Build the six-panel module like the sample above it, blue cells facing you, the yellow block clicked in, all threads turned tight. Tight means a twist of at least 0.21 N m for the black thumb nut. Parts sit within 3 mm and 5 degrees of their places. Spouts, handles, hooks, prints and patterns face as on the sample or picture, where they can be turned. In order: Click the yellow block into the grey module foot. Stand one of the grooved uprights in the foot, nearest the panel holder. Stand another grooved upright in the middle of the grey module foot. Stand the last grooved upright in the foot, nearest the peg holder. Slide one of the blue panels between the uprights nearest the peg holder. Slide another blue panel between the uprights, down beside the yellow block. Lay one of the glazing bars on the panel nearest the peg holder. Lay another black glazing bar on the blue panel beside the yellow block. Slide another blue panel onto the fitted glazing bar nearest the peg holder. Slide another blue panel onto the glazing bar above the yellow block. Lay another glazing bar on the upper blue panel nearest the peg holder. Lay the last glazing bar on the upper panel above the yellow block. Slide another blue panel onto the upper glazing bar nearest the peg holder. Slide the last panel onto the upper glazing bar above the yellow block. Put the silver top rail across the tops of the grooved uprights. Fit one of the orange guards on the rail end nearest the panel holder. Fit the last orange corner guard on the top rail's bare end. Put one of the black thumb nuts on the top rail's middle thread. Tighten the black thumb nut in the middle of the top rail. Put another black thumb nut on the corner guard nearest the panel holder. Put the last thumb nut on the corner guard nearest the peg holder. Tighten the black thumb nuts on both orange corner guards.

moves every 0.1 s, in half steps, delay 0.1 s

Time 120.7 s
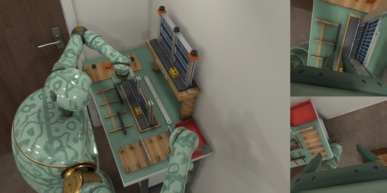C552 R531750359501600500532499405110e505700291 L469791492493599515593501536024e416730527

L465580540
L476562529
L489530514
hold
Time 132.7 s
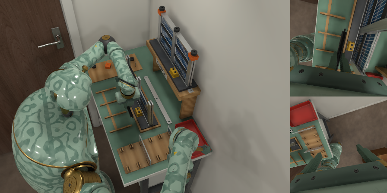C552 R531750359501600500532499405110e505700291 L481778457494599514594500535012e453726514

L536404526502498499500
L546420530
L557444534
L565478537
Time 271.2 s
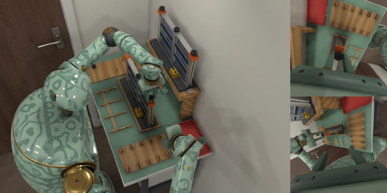C552 R520734388475571565526570434069e510721288 L508761450499600501408500460026e462712504

L500512500
L499506498
hold
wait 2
L500502500500500500527
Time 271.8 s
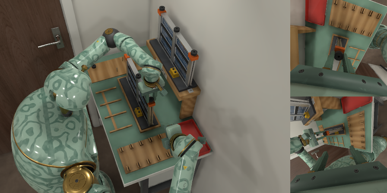C552 R520734388475571565526570434069e510721288 L508762450500600501408500460026e462713505

hold
L499502498
hold
L496484502
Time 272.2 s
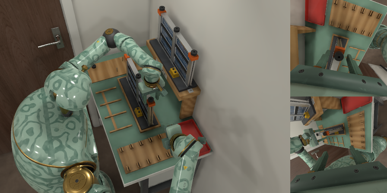C552 R520734388475571565526570434069e510721288 L508763450499600501408500460053e462714505

L494460505500498500500
L478454519500490500500
L448470541500480500500
L427488561500472500500
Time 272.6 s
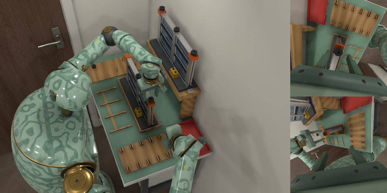C552 R520734388475571566526570434069e510721288 L505756453500600501410500456053e457710508

L419498569500468500500
L420506571500466500500
L423514572500464500500
L428524574501464502500
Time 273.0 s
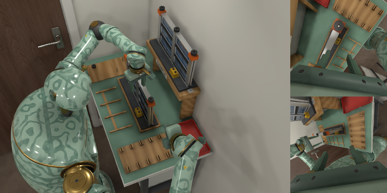C552 R520734388475571565526570434069e510721288 L489756467500600501423501436053e438714520

L432534579501466502500
L435540580501466502500
L437542579501466502500
L437546579501466502500
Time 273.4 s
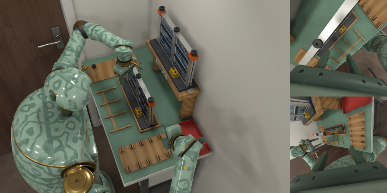C552 R520734388475571565526570434069e510721288 L475763484500600501441500419053e415721527

L439544578500466500500
L439544580500466500500
L439544580501466502500
L441544579501466502500
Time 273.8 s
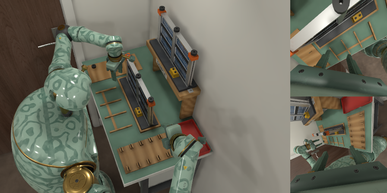C552 R520734388475571565526570434069e510721288 L462773500499600500463500407053e393728526

L441544579503466501500
L439544580503466501500
L439544580502466499500e428518471
L440546582502466499500e439518471
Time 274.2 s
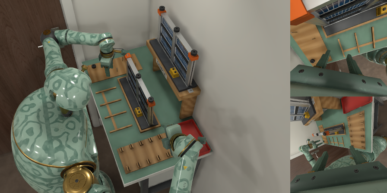C552 R520734388475571565526570434069e510721288 L449782517499600500487500401053e376731520

L441544579500466500500e446514472
L441542579500466500500e458508475
L439544580503466501500e466508478
L441544579503466501500e472510482
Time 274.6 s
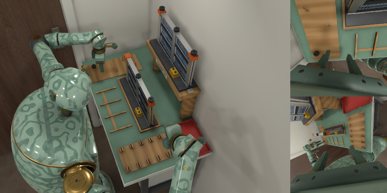C552 R520734388475571565526570434069e510722288 L436792534499600500512500401053e366734515

L441544579500466500500e481510487
L445544573502468499500e487508491
L451548566502472499500e497510497
L467538548503480501500e500510500
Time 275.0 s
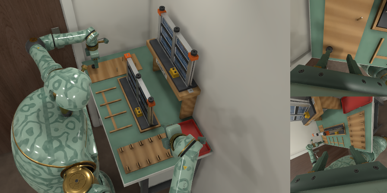C552 R520734388475571565526570434069e510721288 L423802550498600500535501406053e363736513

L485518524
hold
L499498498500500500500
hold
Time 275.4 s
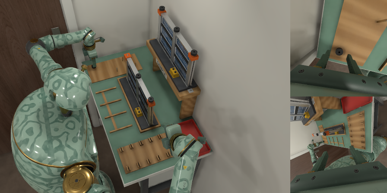C552 R520734388475571565526570434069e510721288 L420805554498600501541502409053e364737513

L500500500
hold
hold
L501512497
L499524498
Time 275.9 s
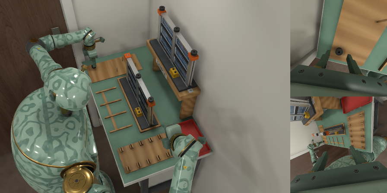C552 R520734388475571565526570434069e510721288 L420807554498600501541501409053e364737513

L499532498
L500532500
L500524500
L500514500
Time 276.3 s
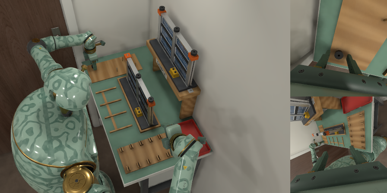C552 R520734388475571565526570434069e510721288 L420813554498600500541501409053e365737514

L499506498
hold
hold
L500500500500500500460
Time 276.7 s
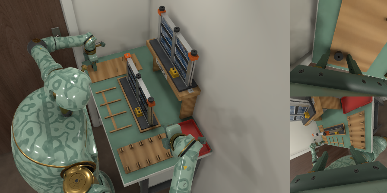C552 R520734388475571565526570434069e510721288 L420814554498600501541501409053e365737514

L500500500500500500460
L500498500500500500460
L500498500500500500490
R499500503500500500477 L500494500500500500490
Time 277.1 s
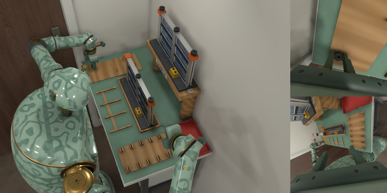C552 R520734388475571565526570434069e510721288 L420814554498600500541501409027e365737514

R497504517495500498500 L506470495500500500490
R490510537489500494500 L517440490e495496498
R485518564481500491500 L533424481
R480524583473498488500 L547418472
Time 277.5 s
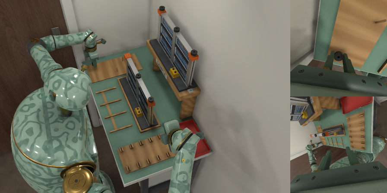C552 R518737396477577559529564428046e514718296 L424803552498600501541502409027e365736514

R481526594467498486500 L556418468
R481526594467498486500 L558418467
R478524593469500485500 L556416468e533488520
R477524591469500485500 L555416466e538492522
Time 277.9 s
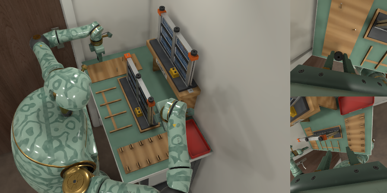C552 R514742415485591539535542416046e521709323 L436786546498600501542502409027e370733517

R478524593469500485500 L557414466
R481524594470498487500 L556416468
R481524594467498486500 L555416466
R480524592467498486500 L557416466
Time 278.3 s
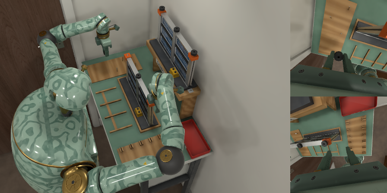C552 R510748435494598516539518409046e517700353 L448768539498600501542501409027e381729522

R480526583473498488500 L558418467
R485528568478500490500 L560424468
R491520539488500492500 L570442471
L581464475
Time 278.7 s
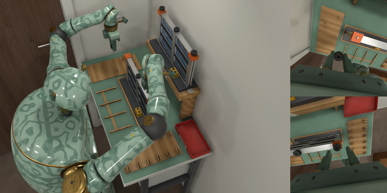C552 R507753449500600500540500408046e507699374 L460754533498600500542501409027e392726526

L584488478
L575506482
L543510489
hold
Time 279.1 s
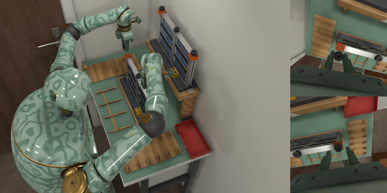C552 R507753449501600500540499408046e506699376 L477752528498600500542501409027e411723527

L498500501
hold
L500500500
hold
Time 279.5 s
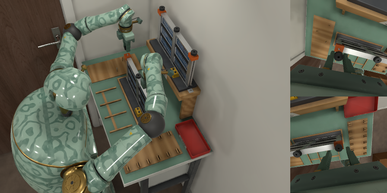C552 R507753449501600500540499408046e506699376 L477753529498600500542501409027e410724527

hold
hold
L499508498
L500518500
L500532500
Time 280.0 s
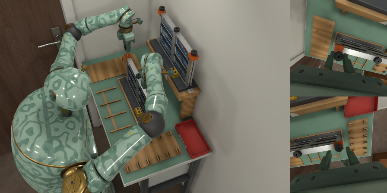C552 R507753449501600500540499408046e506699376 L477755529498600501542501409027e410724527

L502540499
L502536499
L501524497
L499514498
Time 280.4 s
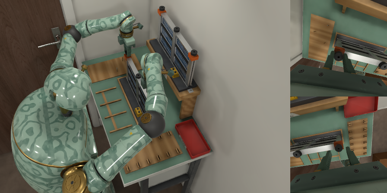C552 R507753449501600500540499408046e506699376 L477762529498600501542501409027e409727528

L499508498
L500504500
hold
hold
R500508500
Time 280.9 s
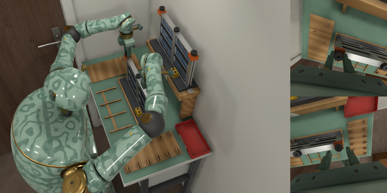C552 R507753449501600500540499408046e506699376 L477763529498600501542501409027e409727528

R500518500
R502530499
R502536499
R500530500
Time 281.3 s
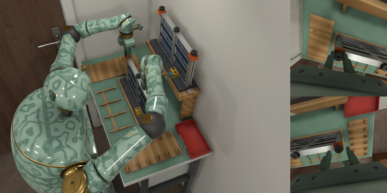C552 R507758449501600500540499408046e507702376 L477763529498600501542501409027e409727528

R500520500
hold
hold
R500500500
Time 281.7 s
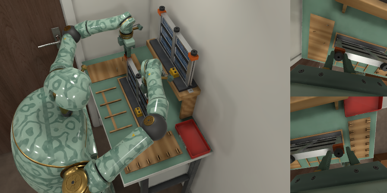C552 R507762449501600500540499408046e508703376 L477763529498600501542501409027e409727528

R500500500500500500460
R500500500500500500460
R500498500500500500460
R500498500500500500490
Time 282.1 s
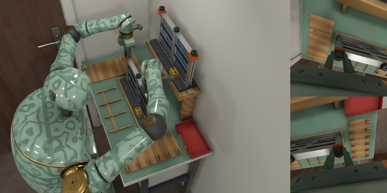C552 R507762449501600500540499408026e508703376 L477763529498600501542501409027e409727528

R500500500500500500490
R500500500500500500490
R500502500
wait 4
R500502500501544502500 L502504499500520500500
R500502500501588502500 L500504500500540500500
R500502500501606502500 L500504500500548500500
R500502500500606500500 L500504500500548500500
